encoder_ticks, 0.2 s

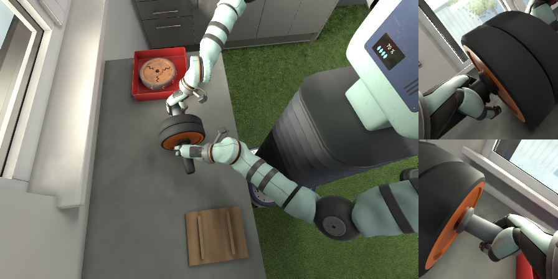R joints 51 48 -72 86 47 -51 96, 544 -188 889, 2 25 -97, 99 -14 -2, 1, tips 14 33 101, 19 49 103, 6 43 101. L joints 44 12 -64 65 -9 -45 104, 559 -46 875, 39 -28 -88, -89 11 -43, 0, tips 16 -24 105, 18 -38 81, 4 -27 71. Torso joints 365. Base. Camera 509 190 1521, -8 -38 -92, -97 23 -1
2633,2599,1224,3028,2579,1473,3137,1,14,33,101,19,49,103,6,43,101,2548,2183,1320,2792,1945,1539,3229,0,16,-24,105,18,-38,81,4,-27,71,365,0,0,2048

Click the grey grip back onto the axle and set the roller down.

2633,2598,1224,3027,2580,1472,3137,42,13,8,104,20,69,105,5,62,105,2545,2160,1333,2785,1960,1466,3220,46,13,-5,105,19,-68,104,3,-73,105,365,0,0,2048
